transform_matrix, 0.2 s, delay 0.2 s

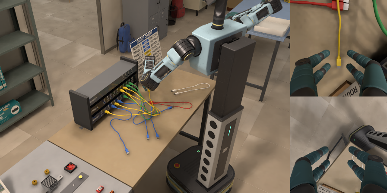R 268 -422 229, 0 0 -100, -81 59 0, 44, tips 19 -30 131, 19 30 131, -19 30 131, -19 -30 131. L 435 165 46, 0 1 -100, 56 83 0, 38, tips 19 27 131, 19 -27 131, -19 -28 131, -19 27 131. Base. Camera -889 1259 1219, 63 -50 -59, -62 -78 0
right matrix: -0.590 -0.807 0.000 0.268 -0.807 0.590 0.003 -0.422 -0.003 0.001 -1.000 0.229; gripper: 0.044; thumb: 0.019 -0.030 0.131; index: 0.019 0.030 0.131; middle: -0.019 0.030 0.131; ring: -0.019 -0.030 0.131
left matrix: -0.826 0.563 -0.003 0.435 0.563 0.826 0.007 0.165 0.007 0.004 -1.000 0.046; gripper: 0.038; thumb: 0.019 0.027 0.131; index: 0.019 -0.027 0.131; middle: -0.019 -0.028 0.131; ring: -0.019 0.027 0.131
base: 0.000 0.000 0.000

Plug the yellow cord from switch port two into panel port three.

right matrix: -0.590 -0.807 0.000 0.269 -0.807 0.590 0.002 -0.423 -0.002 0.001 -1.000 0.229; gripper: 0.045; index: 0.019 0.031 0.131
left matrix: -0.829 0.560 0.000 0.436 0.560 0.829 0.006 0.167 0.003 0.005 -1.000 0.045; index: 0.019 -0.028 0.131; middle: -0.019 -0.027 0.131; ring: -0.019 0.028 0.131
